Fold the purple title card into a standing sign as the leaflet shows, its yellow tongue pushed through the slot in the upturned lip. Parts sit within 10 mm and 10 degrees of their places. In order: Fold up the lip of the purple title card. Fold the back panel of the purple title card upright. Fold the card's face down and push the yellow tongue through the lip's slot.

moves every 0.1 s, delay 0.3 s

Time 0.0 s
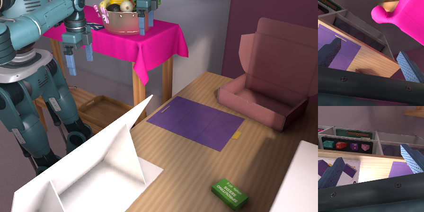C532 R437604480499600500527500596110e408556411 L491593551500600499526500597110e464553620

hold
Le500493501
Le500484502
Le500477504
Le498474503
Le498473502
Le498475500
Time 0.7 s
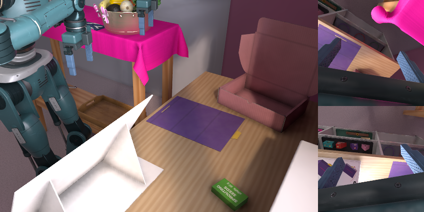C532 R437604480499600500527500596110e408556411 L491593551500600500526500597110e464550621

Le498475498
Le497475498
Le496474498
Le496475496
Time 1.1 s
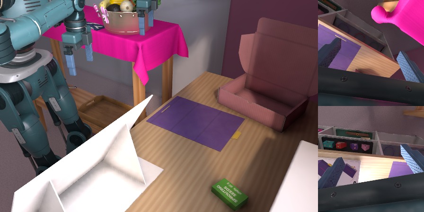C532 R437604480499600500527500596110e408556411 L491593551500600500526500597110e463539622

hold
Le499493498
L501500501
hold
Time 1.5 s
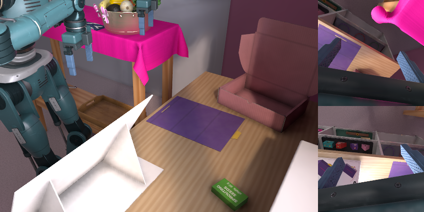C532 R437604480499600500527500596110e408556411 L491593551500600500526500597110e461528620

hold
hold
B501498500
B503493500
B505487499
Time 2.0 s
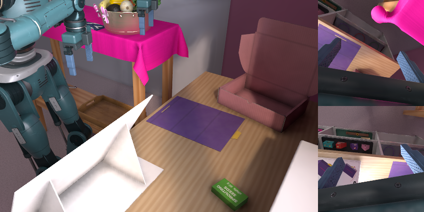C532 R437604480499600500527500596110e408556411 L491593551500600500526500597110e461526620

B508481499
B510477499
B512473499
B513469498
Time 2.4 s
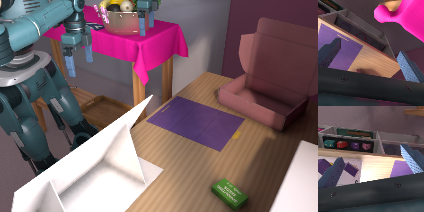C532 R437604476499600500527500596110e408556409 L491593547500600499526501596110e461527617

B514466498
B514465499
B515464499
B515464498
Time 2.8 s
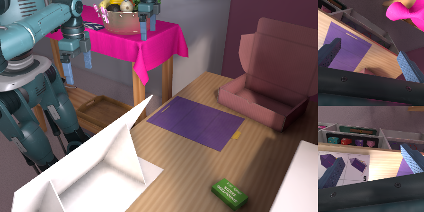C532 R439604462499600500527500596110e410556396 L493593534500600499527500596110e464527604

B515464498
B514466498
B513468499
B512472499
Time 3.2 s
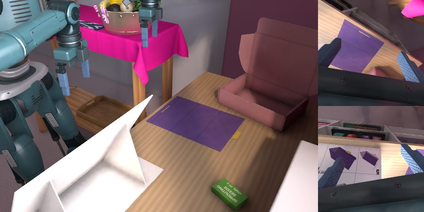C532 R441604445499600500528500596110e411556379 L495593516500600500527500596110e466527587

B511476499
B508481499
B506485499
L499500501 B504491500
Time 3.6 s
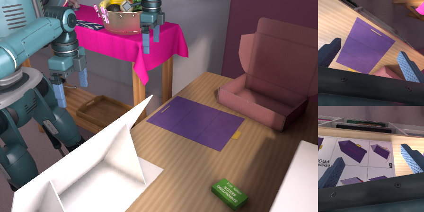C532 R442604431499600500528500596110e412556364 L497593501500600500528500596110e468527572

hold
hold
hold
hold
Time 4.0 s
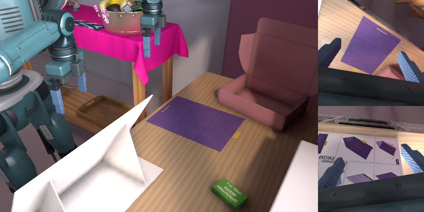C532 R443604424499600501528500596110e413556357 L498593495500600500528500596110e469527564

hold
hold
hold
R502502505500504499460 L502504500499496501500
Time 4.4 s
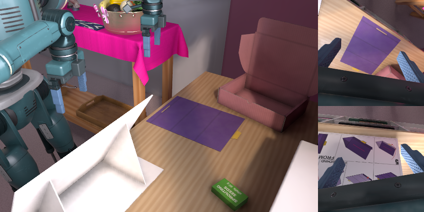C532 R443604425499600500528500596110e413556357 L498593496500600500528500596110e469527565

R504505510501509497460 L504508500498491503500
R507507515502514496460 L506512501497487505500
R508508518502516496460 L507514500496484505500
R509508519502517496460 L507515500495483505500
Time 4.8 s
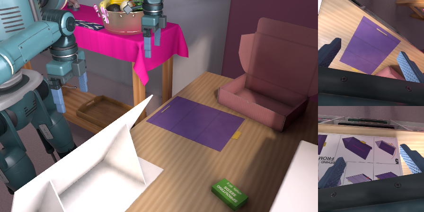C532 R444604426500600500532500595102e414557357 L498594495499600499524502597110e469527565

R509508518502518495464 L507514500495483505500
R508509518502518495500 L507514500496483506500
R508509518502517495500 L508515500496483506500
R509508519502517495500 L508515500495483506500e501508501
